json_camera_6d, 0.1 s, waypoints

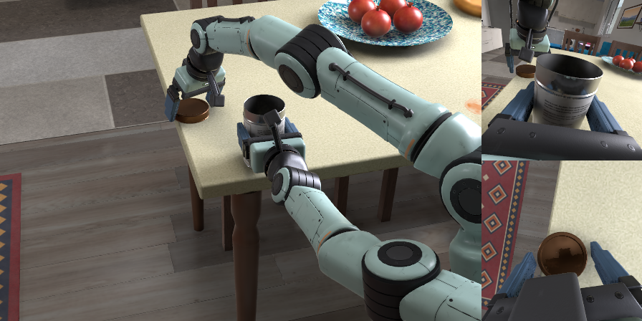R -108 -118 1420, -24 54 81, 82 -34 46, 94. L 44 -61 1252, -21 -48 85, 98 -13 16, 78. Camera 1497, 0 -81 -58
{"right": {"position": [-0.108, -0.118, 1.420], "rotation": [-0.524, -0.772, 0.360, 0.818, -0.339, 0.464], "gripper": 0.094}, "left": {"position": [0.044, -0.061, 1.252], "rotation": [-0.030, -0.868, -0.496, 0.978, -0.127, 0.164], "gripper": 0.078}}

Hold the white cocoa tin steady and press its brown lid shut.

{"right": {"position": [-0.109, -0.117, 1.421], "rotation": [-0.525, -0.766, 0.372, 0.819, -0.335, 0.466], "gripper": 0.094}, "left": {"position": [0.044, -0.061, 1.252], "rotation": [-0.030, -0.868, -0.496, 0.978, -0.128, 0.165], "gripper": 0.069}}
